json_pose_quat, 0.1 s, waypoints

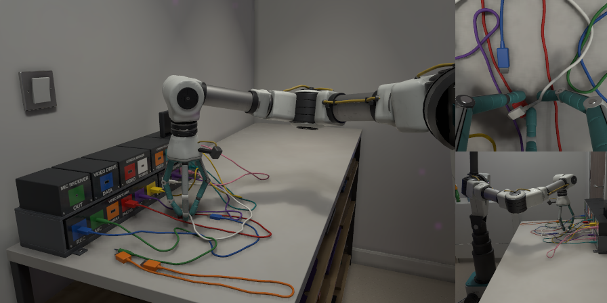R 614 -185 22, 6 -6 -100, 53 85 -2, 19, tips 0 -16 200, 14 8 200, -14 8 200. Base. Camera 199 549 393, 37 -89 -25, -93 -38 -1
{"arm": {"position": [0.614, -0.185, 0.022], "rotation": [0.038, 0.274, 0.961, -0.022], "gripper": 0.019, "thumb": [0.000, -0.016, 0.200], "index": [0.014, 0.008, 0.200], "middle": [-0.014, 0.008, 0.200]}, "base": [0.000, 0.000, 0.000]}

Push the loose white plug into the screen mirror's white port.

{"arm": {"position": [0.616, -0.186, 0.024], "rotation": [0.002, 0.277, 0.961, 0.001], "gripper": 0.020, "thumb": [0.000, -0.017, 0.200]}}
